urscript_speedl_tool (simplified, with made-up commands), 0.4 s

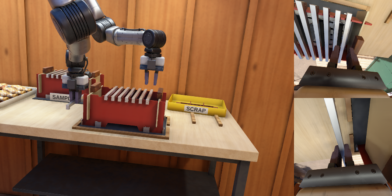R -281 289 1014, 1 100 0, 99 -1 -11, 11. L 31 188 1018, 0 100 0, 99 0 -11, 24. Base. Camera 1219, 2 25 97, 100 -7 0

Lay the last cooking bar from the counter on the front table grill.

right: speedl(in_tool([0.017, 0.138, -0.217, 0.00, 0.00, 0.00]), a=5)
right: rq_move(237)
left: speedl(in_tool([0.179, -0.009, -0.092, -0.01, -0.01, -0.02]), a=5)
left: rq_move(32)
set_base([0.000, 0.000, 0.000])
